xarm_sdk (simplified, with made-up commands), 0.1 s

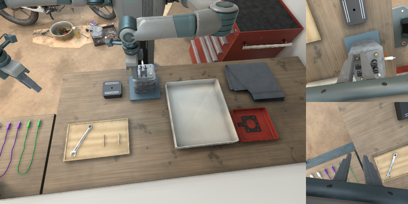R 559 -511 226, 0 0 -100, 52 85 0, 33. L 507 -64 183, 0 0 -100, -100 9 0, 18. Base. Camera 973 -44 813, -43 7 -90, 12 99 2
right.set_servo_cartesian([558.9, -510.6, 226.3, -179.9, 0.1, 148.7])
right.set_gripper_position(220)
left.set_servo_cartesian([506.8, -64.2, 182.7, -179.9, 0.2, -95.3])
left.set_gripper_position(120)
base.move(0.0, 0.0, 0.0)

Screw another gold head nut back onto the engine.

right.set_servo_cartesian([559.0, -510.5, 226.3, -179.9, 0.1, 148.7])
left.set_servo_cartesian([506.2, -63.9, 182.8, -180.0, 0.3, -100.8])
left.set_gripper_position(1)
base.move(0.0, -0.2, 0.0)
